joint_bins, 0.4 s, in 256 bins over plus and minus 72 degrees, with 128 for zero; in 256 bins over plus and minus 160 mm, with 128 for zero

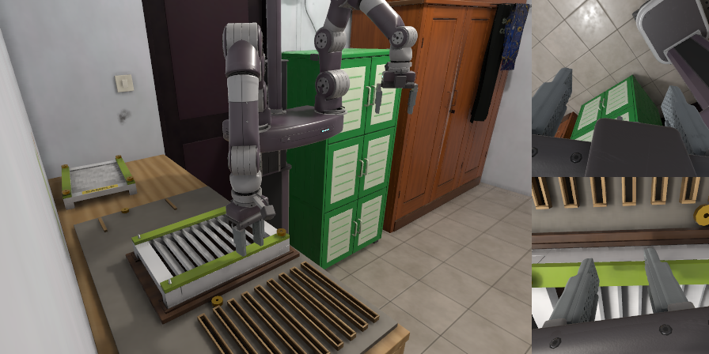R joints 35 48 10 98 1 24 135, 398 -425 118, 0 1 -100, 15 -99 -1, 47. L joints 5 -8 17 121 0 50 -50, 328 209 354, 0 0 -100, -71 -70 0, 94. Torso joints 851. Base. Camera 982 -780 592, -75 53 -39, 58 81 -2

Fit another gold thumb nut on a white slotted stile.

139 152 119 95 127 147 128 128 128 128 128 128 128 128 128 255 128 128 128 128
